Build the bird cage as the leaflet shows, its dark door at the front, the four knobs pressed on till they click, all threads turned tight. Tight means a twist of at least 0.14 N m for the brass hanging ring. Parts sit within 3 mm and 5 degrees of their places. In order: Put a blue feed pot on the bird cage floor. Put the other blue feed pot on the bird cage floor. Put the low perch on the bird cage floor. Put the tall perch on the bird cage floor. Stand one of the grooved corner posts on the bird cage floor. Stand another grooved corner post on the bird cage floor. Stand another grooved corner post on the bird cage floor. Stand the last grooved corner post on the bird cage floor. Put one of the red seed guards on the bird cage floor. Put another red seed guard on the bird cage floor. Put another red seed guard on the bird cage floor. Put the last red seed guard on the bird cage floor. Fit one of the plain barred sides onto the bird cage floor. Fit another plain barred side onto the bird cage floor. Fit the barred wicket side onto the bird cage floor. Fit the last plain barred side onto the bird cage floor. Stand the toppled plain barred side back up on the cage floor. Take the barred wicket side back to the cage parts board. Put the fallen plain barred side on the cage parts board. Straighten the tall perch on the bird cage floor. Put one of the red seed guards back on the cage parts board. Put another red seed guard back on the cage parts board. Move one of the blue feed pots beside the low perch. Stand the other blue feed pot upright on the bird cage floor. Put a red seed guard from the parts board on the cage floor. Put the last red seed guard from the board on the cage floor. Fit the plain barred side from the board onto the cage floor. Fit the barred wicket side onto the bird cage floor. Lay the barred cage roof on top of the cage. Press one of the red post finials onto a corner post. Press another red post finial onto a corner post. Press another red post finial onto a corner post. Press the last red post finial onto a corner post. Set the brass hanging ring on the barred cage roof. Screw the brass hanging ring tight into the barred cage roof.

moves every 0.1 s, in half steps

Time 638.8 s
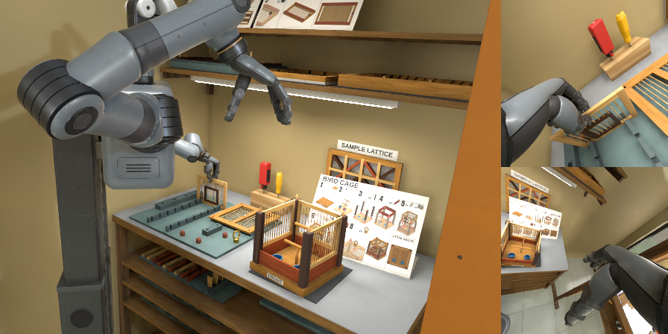C517 R503538469500600500598500521096t517487622i529606623m506607625r482607621e431524397 L461654699504600504438506421001t516462623i524445624m506445625r487464561e380572626

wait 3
L500500500500498500500
hold
hold
L500498500
L500496500
L500492500
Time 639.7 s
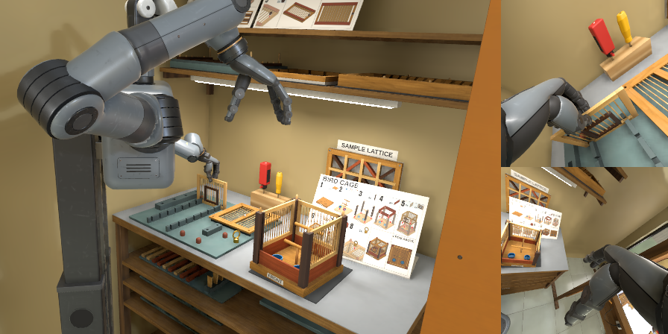C517 R503538470500600500598500521096t517487622i529606623m506607625r482607621e431524397 L461654699503600505439506421001t516462623i524445624m506445625r487464561e380572625

L500492500
L501492498
L501492498
hold
hold
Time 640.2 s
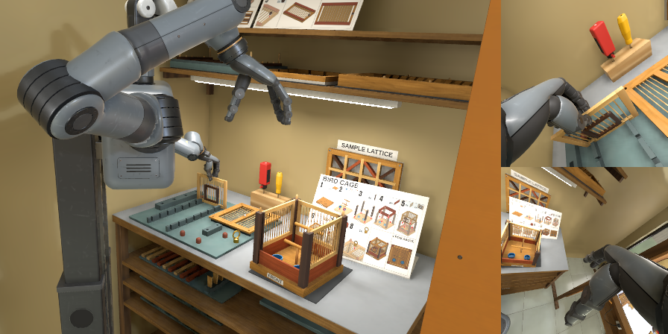C517 R503538470500600500598500521096t517487622i529606623m506607625r482607621e431524397 L461652699504600505439506421001t516462623i524445624m506445625r487464561e379571626

L500498500
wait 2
L500494500
L500490500
L498488499
L498488499
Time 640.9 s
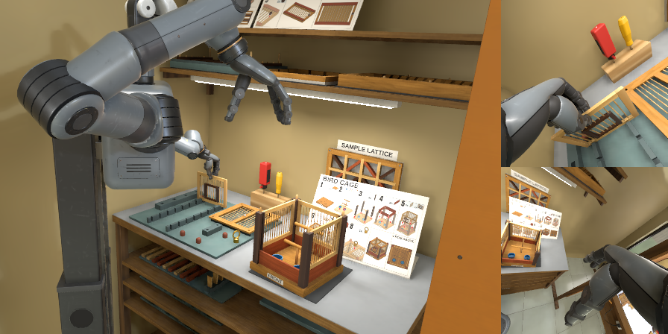C517 R503538470500600500598500521096t517487622i529606623m506607625r482607621e431524397 L461650699504600505439506421001t516462623i524445624m506445625r487464561e379570626

L500488500
L501486498
L501486498
L500488500
hold
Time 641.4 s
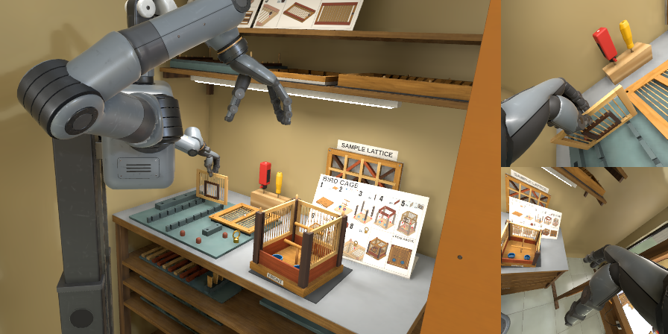C517 R503538469500600500598500521096t517487622i529606623m506607625r482607621e431524397 L461647699504600505439506421001t517462623i524445624m506446625r487464561e378567626

hold
L500498500
hold
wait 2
L509480492
L522462484500502500500
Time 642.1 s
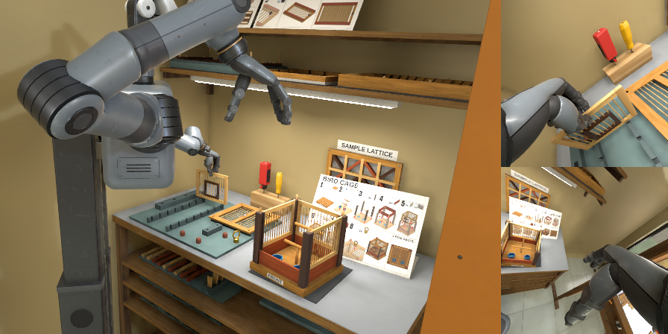C517 R503538470500600500598500521096t517487622i529606623m506607625r482607621e431524397 L462645698504600504439506421001t517462623i524445624m506446625r487464561e378566626

L543452469500504500500e503476510
L561450455500504500500e510482513
L572450446499506502500e518488516
L577450443499506502500e523486519
L577452440499508502500
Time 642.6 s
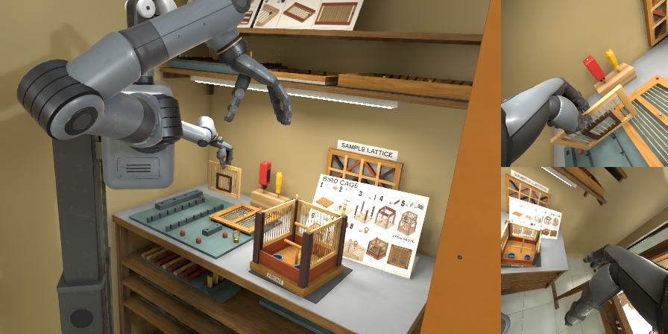C517 R503538469500600500598500521096t517487622i529606623m506607625r482607621e431524397 L478632686503600504436505424001t517462623i524445624m506446625r487464561e381562630

L577454437500510500500
L573456435500512500500
L570456432499514502500
L570456430499516502500e538474523
L566456427500518500500e539472521
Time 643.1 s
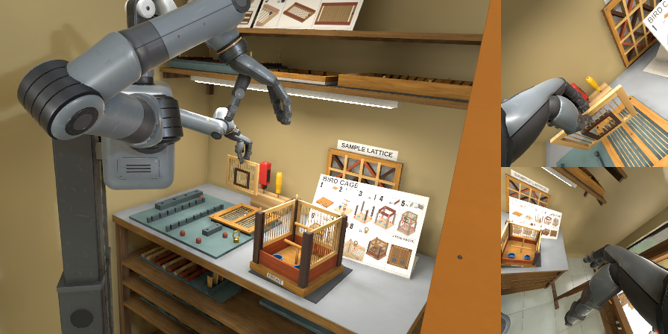C517 R503538469500600500598500521096t517487622i529606623m506607625r482607621e431524397 L499619668503600504427505432001t517462623i524445624m506446625r487464561e390558636

L563458425498518499500e540468520
L563456425498520499500e547466520
L562458424500522500500
L563460422500524500500
L563462425500522500500
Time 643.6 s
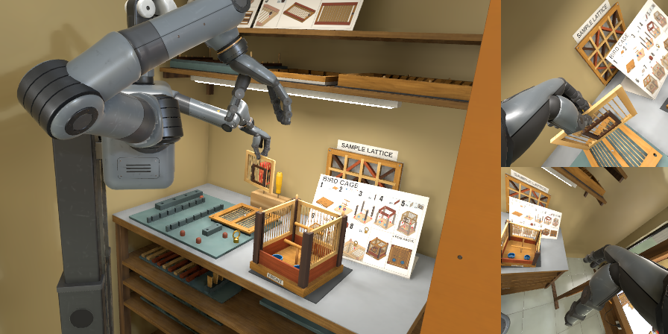C517 R503538469500600500598500521096t517487622i529606623m506607625r482607621e431524397 L516608647503600503415505448001t517462623i524445624m506446625r487464561e404548641

L561462428498520499500
L557464430498516499500e556500509
L557464423498514499500e556546512
L553466412498512499500
L546468407500508500500
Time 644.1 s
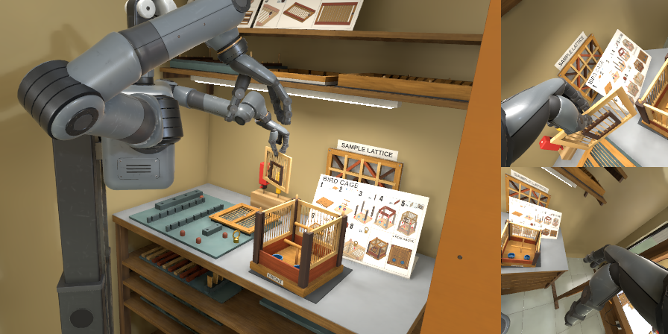C517 R503538469500600500598500521096t517487622i529606623m506607625r482607621e431524397 L532599626504600502408504461001t517462623i524445625m506446625r487464561e420550643

L537470403501504498500
L528474399500498497500
L518478396500492497500
L509480394500490500500
L499484394500488500500
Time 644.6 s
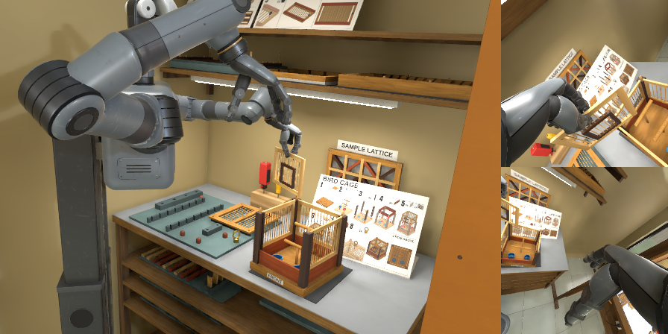C517 R503538469500600500598500521096t517487622i529606623m506607625r482607621e431524397 L539592598505600503410505458001t517462623i524445625m506446625r487464561e442564640

L494488394500484500500
L492490394500482500500
L490492393500482500500
L487498393500482500500e591510438
L486502392500480500500e592468444
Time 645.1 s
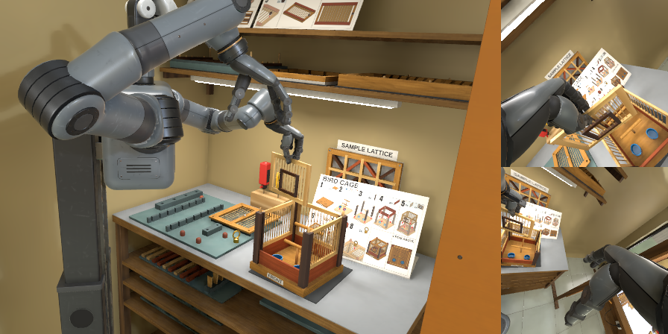C517 R503538469500600500598500521096t517487622i529606623m506607625r482607621e431524397 L536590568505600504418506443001t517462623i524445625m506446625r487464561e467571626

L484510401500482500500e585430453
L483522415500484500500e571416458
L488530446499488502500e547436467
L495532476499494502500e521462486
R499498504 L497522498e504484498
